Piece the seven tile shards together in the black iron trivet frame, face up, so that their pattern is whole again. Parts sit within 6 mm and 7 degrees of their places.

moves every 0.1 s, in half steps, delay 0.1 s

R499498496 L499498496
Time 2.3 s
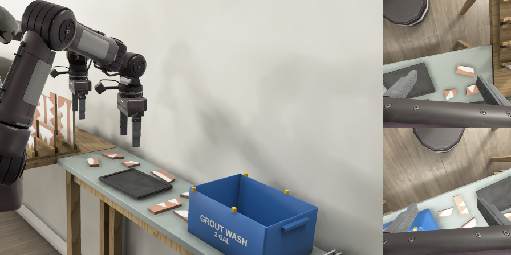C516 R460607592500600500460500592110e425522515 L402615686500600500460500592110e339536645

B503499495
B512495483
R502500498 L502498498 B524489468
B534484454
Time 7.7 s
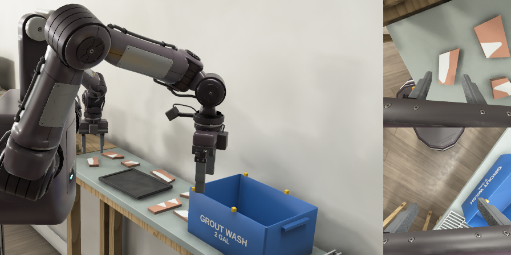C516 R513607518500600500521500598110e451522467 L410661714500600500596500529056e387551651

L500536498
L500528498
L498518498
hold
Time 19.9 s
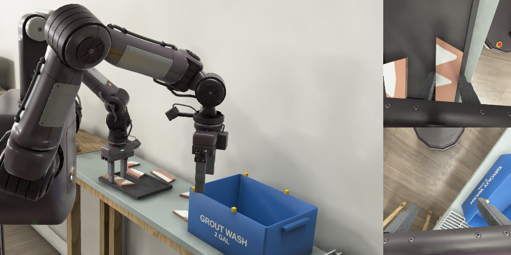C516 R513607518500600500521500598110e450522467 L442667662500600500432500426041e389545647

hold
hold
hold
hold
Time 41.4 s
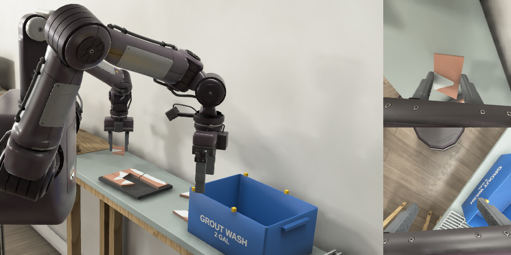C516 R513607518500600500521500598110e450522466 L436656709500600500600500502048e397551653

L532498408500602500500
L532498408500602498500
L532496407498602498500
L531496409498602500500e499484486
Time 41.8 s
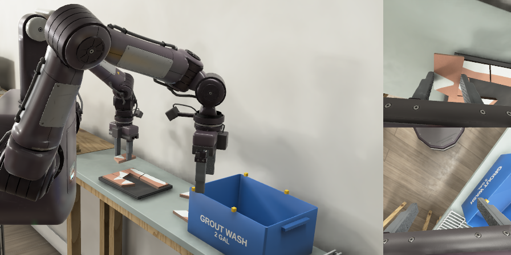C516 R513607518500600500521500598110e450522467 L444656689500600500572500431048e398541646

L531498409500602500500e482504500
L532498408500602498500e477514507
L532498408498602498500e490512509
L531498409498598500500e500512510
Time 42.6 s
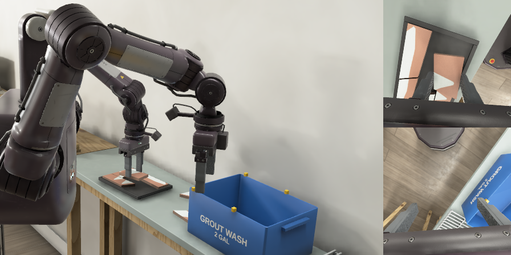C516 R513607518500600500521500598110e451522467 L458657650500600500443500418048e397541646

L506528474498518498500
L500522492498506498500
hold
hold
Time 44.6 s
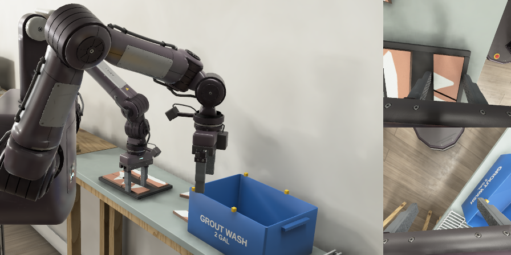C516 R513607518500600500521500598110e450522467 L460667646500600500432500427057e405547652

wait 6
L498498500
hold
hold
hold
L498486498
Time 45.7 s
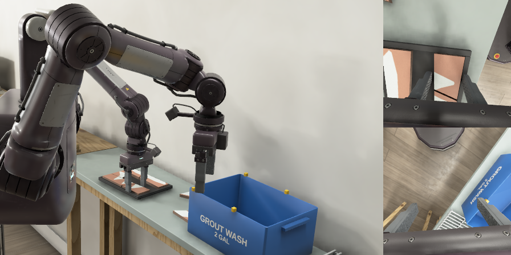C516 R513607518500600500521500598110e450522467 L460667646500600500432500427056e405547652

L502470498500500500503
L518454496500498500500
L540448497500494500505
L573460498500488500500e548504505
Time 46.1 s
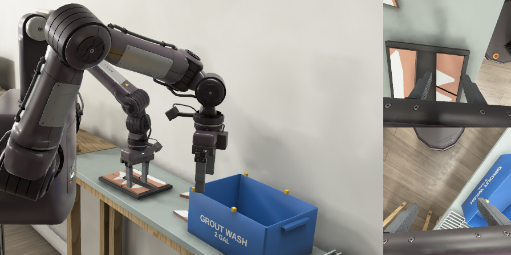C516 R512607518500600500521500598110e450522467 L462662646500600500432500427056e403544650

L601482495500484500507e587516513
L616494496500482502500e606518507
L618498496500480500500e609512492
L611498493500480498500
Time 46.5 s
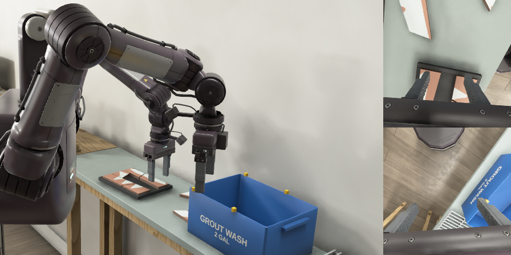C516 R513607518500600500521500598110e451522467 L483656645499600500441500419063e419546651

L601498493500480498500
L583502493500482498500
L565508496502484498500e559530491
L538514497502488498500e537532502
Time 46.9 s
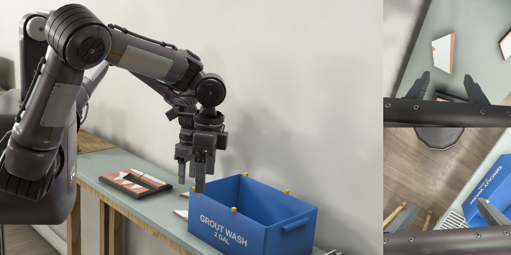C516 R513607518500600500521500598110e450522466 L505657644499600500454499411063e439548646

L512518499500492498500
L500510500
hold
hold
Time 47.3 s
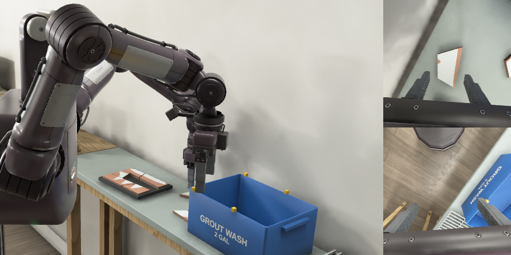C516 R513607518500600500521500598110e450522466 L511661644500600500460500408063e443553647

hold
L499512496
L499526496
L497534497
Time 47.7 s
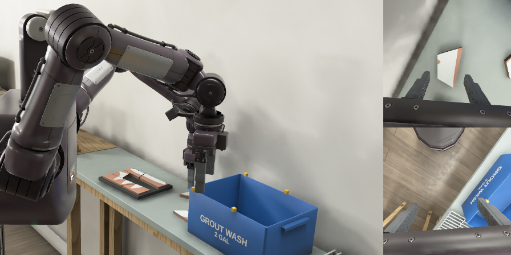C516 R513607518500600500521500598110e450522466 L511662644500600500460500408063e444553647

L497534497
L498526498
L498516498
L498506498
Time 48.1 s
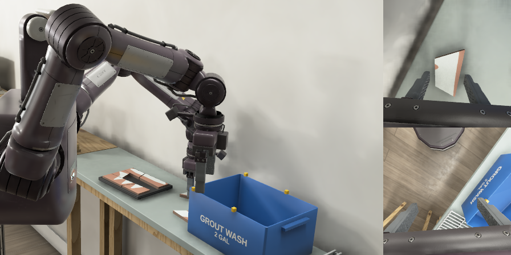C516 R513607518500600500521500598110e450522466 L511669644500600500460500408063e447557647

hold
hold
L500498498500500500460
L500498498500500500460
L497498497500500500460
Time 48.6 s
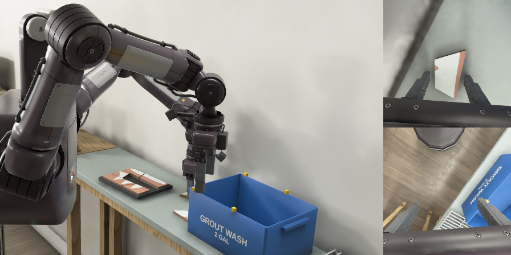C516 R513607518500600500521500598110e450522466 L511670644500600500460500408063e447557647

hold
L498496498502500500460
L500496498502500500490
L500494498500500500490
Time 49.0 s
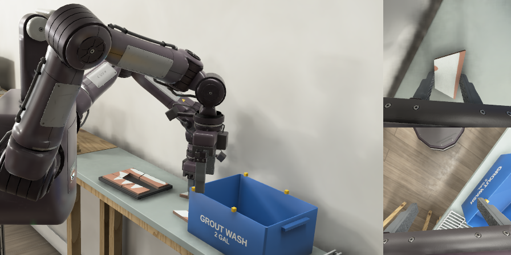C516 R513607518500600500521500598110e450522466 L510670644500600500460500408046e447557647

L498482498500500500490
L496468499500498500500
L488454501500490500500
L477448507500478500500
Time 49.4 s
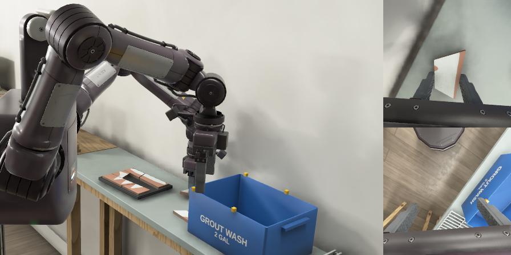C516 R513607518500600500521500598110e450522466 L510667644500600500460500408046e446555647

L460456513500460500500
L447472518500440502500
L443486521500422502500
L441494522500408500500
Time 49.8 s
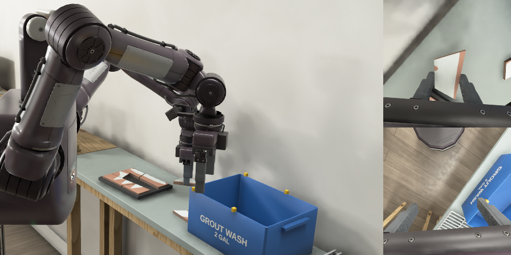C516 R512607518500600500521500598110e450522466 L503658647500600500490500401046e435553651

L441496520500402500500e439542537
L439498520500400502500
L439498520500400502500e445526519
L441496520500400502500e448504508
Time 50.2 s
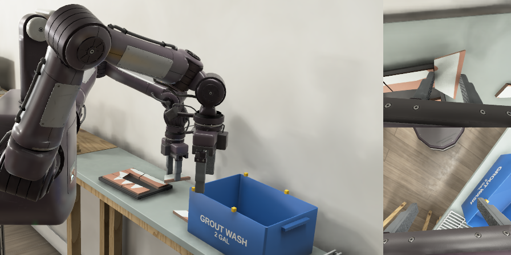C516 R513607518500600500521500598110e450522466 L490658652500600500559500419046e420562660

L441496520500400502500e451490499
L439498520502400502500e448492497
L439498522502400500500e444498496
L439498522500400500500e447494494
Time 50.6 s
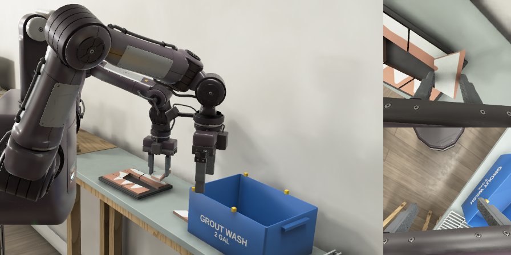C516 R513607518500600500521500598110e450522466 L477658657500600500599500483046e407563660

L437498522500406502500e452484488
L439500520500414502500
L443506519500432500500
L447514518500452500500
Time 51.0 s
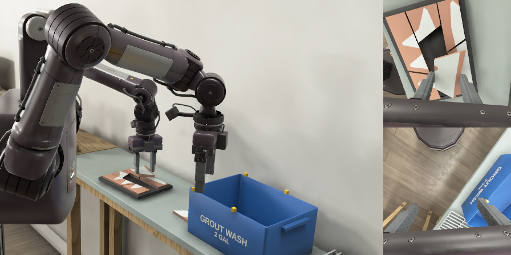C516 R512607518500600500521500598110e450522466 L464658662500600500585500552046e396559658

L464520512500472500500
L484520504500486500500
L496512499
hold
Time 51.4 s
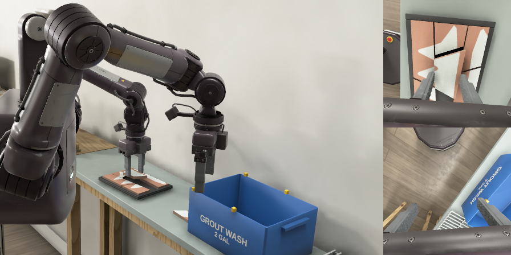C516 R512607518500600500521500598110e451522466 L456662665500600499570500572046e391558656

hold
hold
L498502498
L500506498
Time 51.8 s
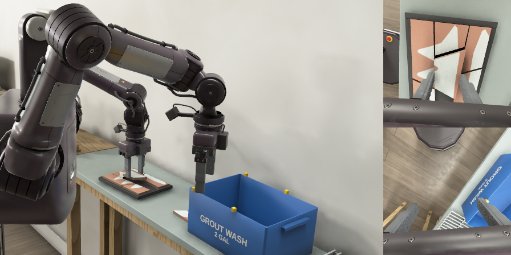C516 R513607518500600500521500598110e451522466 L456663665500600500569500572046e391558656

L500508498
L497510497
L497508497
L498506498
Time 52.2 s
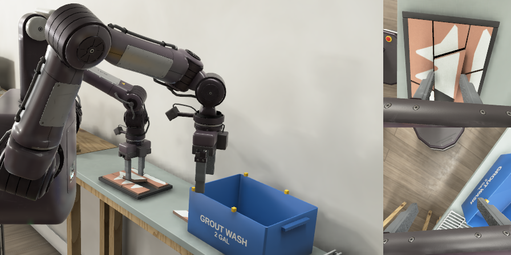C516 R513607518500600500521500598110e451522466 L457665665500600500569500572046e392559656

L498502498
L498500498500500500510
L500498498500500500508
hold
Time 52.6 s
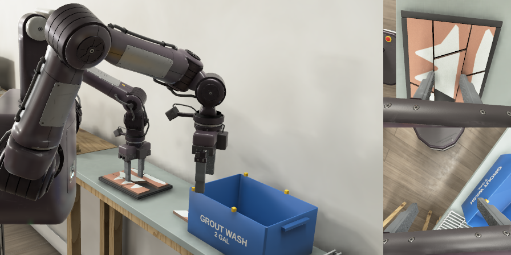C516 R513607518500600500521500598110e451522466 L456666665500600500569500572046e392559657

hold
hold
hold
hold
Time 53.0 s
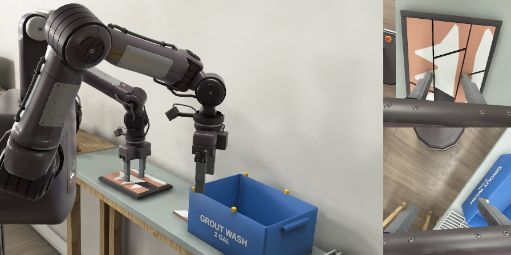C516 R513607518500600500521500598110e451522466 L457666665500600499569500572054e392559657

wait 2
L498482498
L501464494502500500514
L516450470502502500500
L534446443500504500526
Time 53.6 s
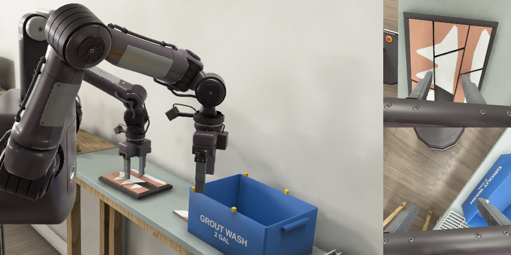C516 R513607518500600500521500598110e451522466 L457663665500600500569500572054e391558656

L554464420500506500500e539522520
L564486403500508500529e567528526
L557498409498506500500e573534524
L549498425498506500500e569514513
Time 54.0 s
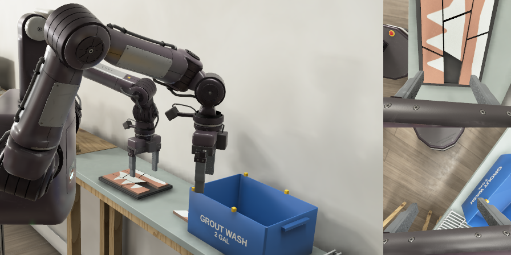C516 R513607518500600500521500598110e451522467 L468655649500600501573499569092e399561659

L544496433500506500505e574470491
L550496423500508498500e587438470
L563496406500510498500e607436455
L570498394500510500500
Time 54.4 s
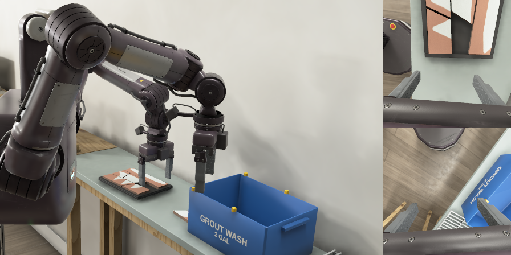C516 R512607518500600500521500598110e450522467 L479655633500600500576500565098e415556657

L574500391500510500500
L566502401498512498500e601484446
L553508416498512498500e582512465
L536516443500508498500e561524480
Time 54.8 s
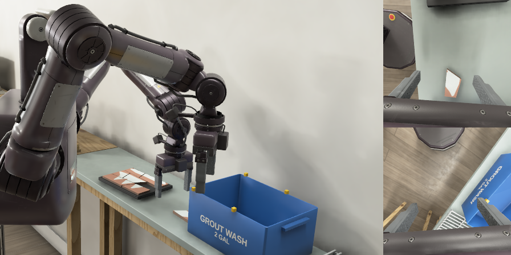C516 R513607518500600500522500598110e450522467 L494656610499600501581501559098e440548645

L518524471500504498500
L506518492500502498500
L500508498500502498500
hold
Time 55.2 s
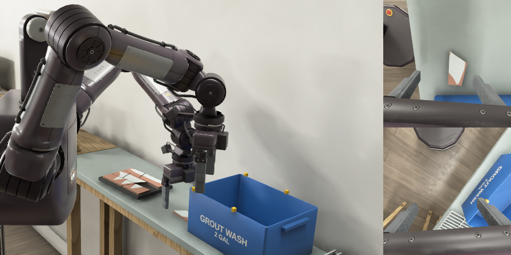C516 R513607518500600500521500598110e450522467 L499660602499600500583500556098e449552642

hold
hold
L500512500
L500526500
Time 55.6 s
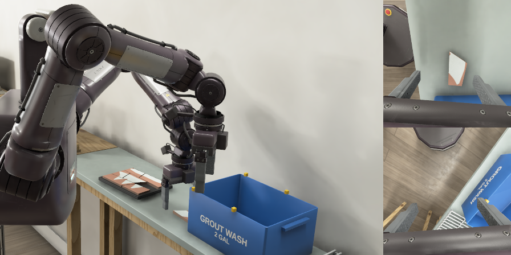C516 R513607518500600500521500598110e450522467 L499660602500600500583500555098e449552642

L500532498
L500534498
L498528498
L498518498
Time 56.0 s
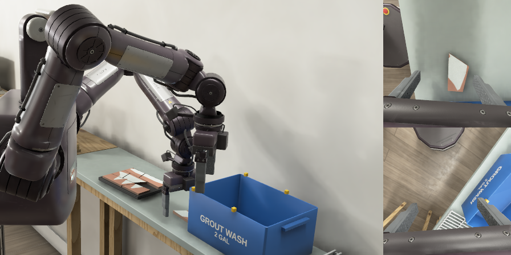C516 R513607518500600500521500598110e450522467 L499667602500600500583500555098e452555642

L498508498
hold
hold
L498498498500500500460
L498498498500500500460
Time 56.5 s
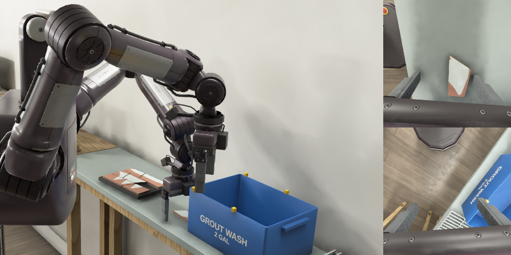C516 R513607518500600500521500598110e450522467 L499670602500600500583500555098e453556641

L498498498500500500460
hold
L498498500500500500460
L498498498500500500460
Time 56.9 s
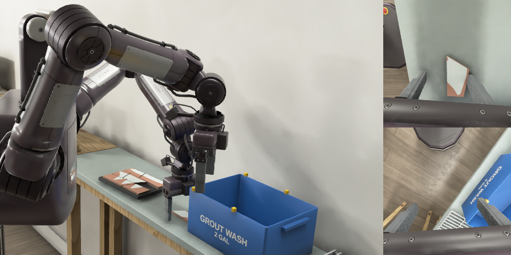C516 R513607518500600500521500598110e450522467 L499670602500600500583500555068e453556642

L500498498500500500460
L500498498500500500460
L498498498500500500460
L498498498500500500490
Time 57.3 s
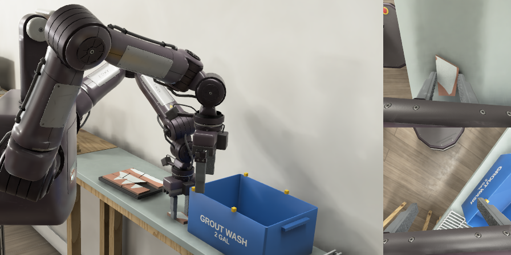C516 R513607518500600500521500598110e450522467 L499670602500600500583500555038e453556642

L498498498500500498490
L498498498500500498490
L498498498500500500500
hold
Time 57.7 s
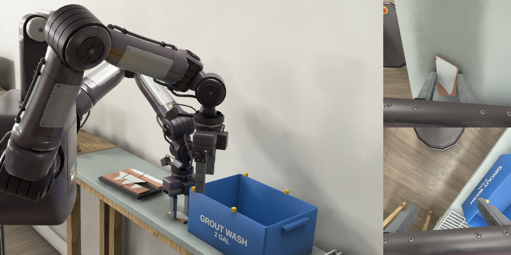C516 R513607518500600500521500598110e450522467 L499670602500600500583500555038e453556642

hold
hold
hold
L498482498
L497464503
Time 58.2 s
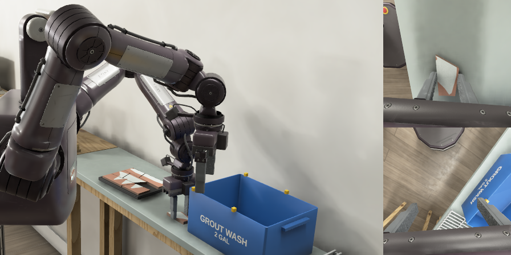C516 R513607518500600500521500598110e450522467 L499670602500600500583500555038e453556642

L484446522500498500500
L469436546500496500500
L450454579500494500500
L435480603502492500500
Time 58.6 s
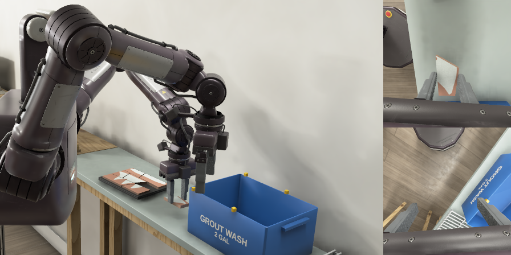C516 R513607518500600500521500598110e450522466 L495658609501600500582500557038e443552646

L431494612502490500500
L431498610502490502500
L443500591500492502500e411572541
L454500570502494502500e434554523
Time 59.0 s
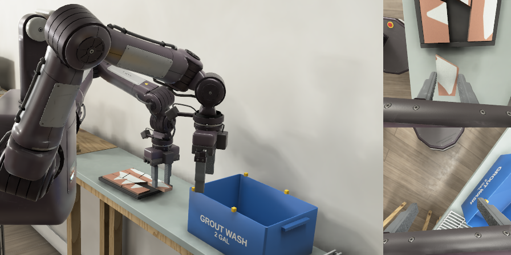C516 R512607518500600500521500598110e450522467 L480657633501600499578500563038e418562660

L460500560502494502500e451506501
L458504561502494502500e456462485
L455510566502494500500e461452480
L465516553502494500500
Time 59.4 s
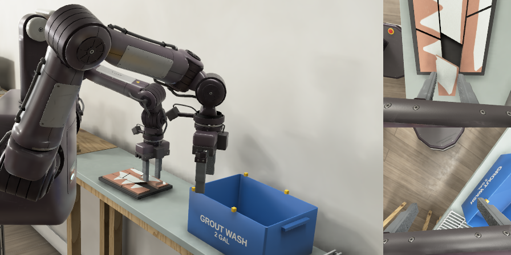C516 R513607518500600500521500598110e450522466 L472658647500600499575500566038e405565661

L480522529
L492522510
hold
hold
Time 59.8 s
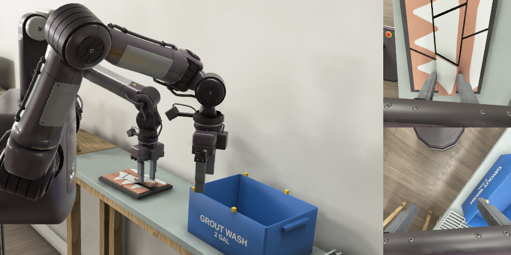C516 R513607518500600500521500598110e451522466 L469663653500600500574500567038e401562660

hold
hold
hold
L498502498
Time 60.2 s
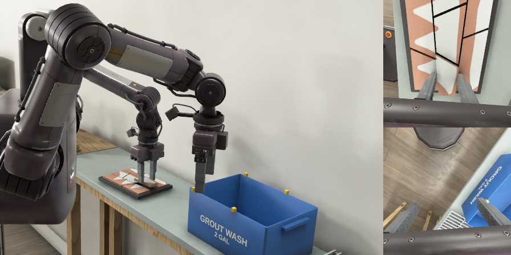C516 R512607518500600500521500598110e451522466 L469663653500600500574500567038e401562660

L498506498
L497508497
L498510498
L498510498
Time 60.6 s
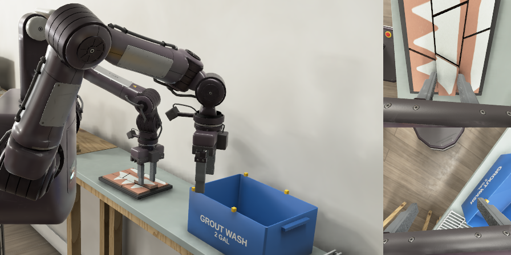C516 R513607518500600500521500598110e451522466 L469664653500600500574500567038e402563660

L498506498
L498502498
L498500498500500500510
L499500496500500500508
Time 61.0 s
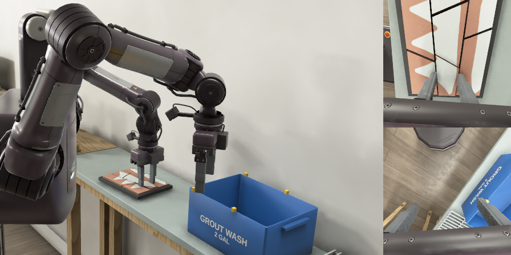C516 R513607518500600500521500598110e451522466 L469666653500600500574500567038e402564661

hold
L498498498
hold
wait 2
L498484498
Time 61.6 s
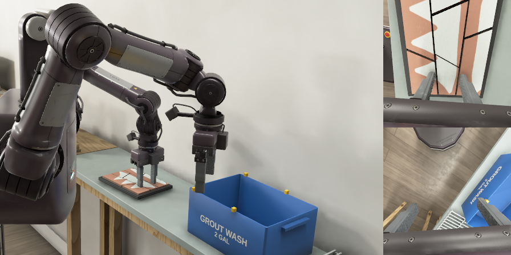C516 R513607518500600500521500598110e451522466 L469666653500600500574500567046e402564661

L498466498500500500522
L492440502
L485418507500500500540
L470404519500500500540
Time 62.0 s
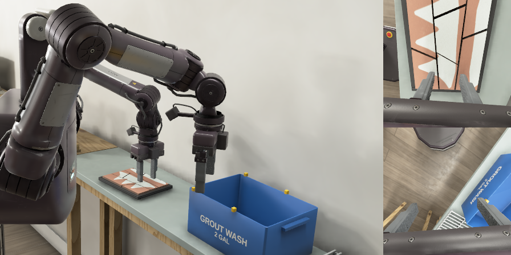C516 R513607518500600500521500598110e450522466 L468659654500600500574500567049e400560659

L452400533500500500540
L440402542500500500532
L437408547
L440418544
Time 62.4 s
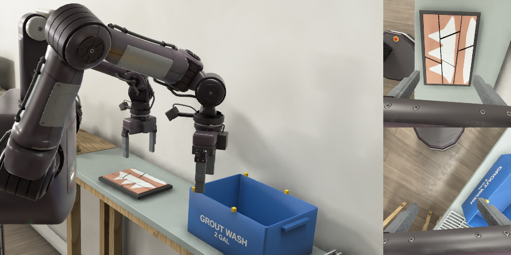C516 R512607518500600500521500598110e451522466 L459638660500600500574500567107e387548649

L451432536
L465452524
L477470516
L489484507
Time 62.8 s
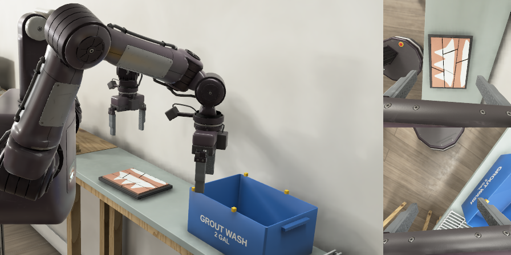C516 R513607518500600500521500598110e451522467 L448623669500600500574500567110e380542640

hold
hold
L497500497
hold
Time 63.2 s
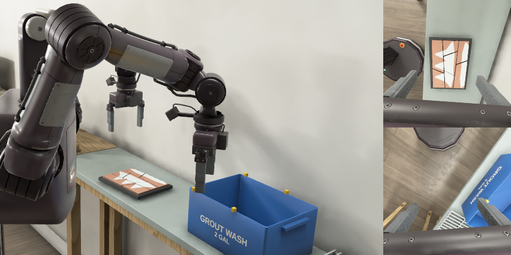C516 R513607518500600500521500598110e451522467 L447621670500600500574500567110e379541639

hold
L498498498
hold
hold
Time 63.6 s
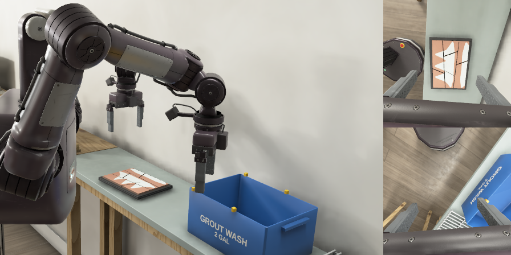C516 R513607518500600500521500598110e451522467 L447621670500600500574500567110e379541639

hold
hold
hold
hold
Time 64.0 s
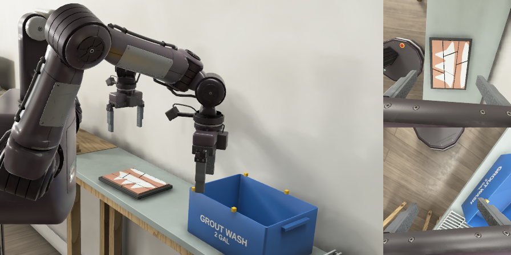C516 R513607518500600500521500598110e451522467 L447621670500600500574500567110e379541639

done
